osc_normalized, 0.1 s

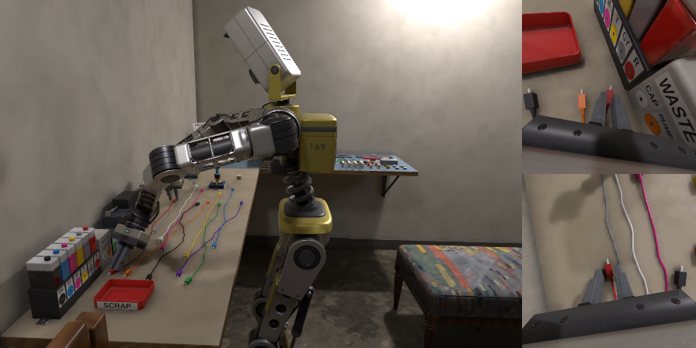R 538 -431 27, 0 -42 -91, -100 1 0, 21. L 534 204 18, 31 56 -76, 88 -48 1, 11. Base. Camera 44 1190 579, 5 -96 -26, -100 -6 1

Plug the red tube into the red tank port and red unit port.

[-0.001, 0.002, -0.016, 0.000, 0.000, 0.000, 0.61, 0.000, 0.000, 0.000, 0.000, 0.000, 0.000, 0.99, 0.000, 0.000, 0.000]
